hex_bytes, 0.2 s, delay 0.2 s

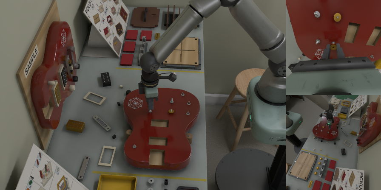R 9 1109 1061, 0 100 0, 12 0 -99, 20. Base. Camera 1207, -1 70 71, 100 2 0

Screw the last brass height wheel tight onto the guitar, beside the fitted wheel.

80080386781B7F77FAFFF800800800
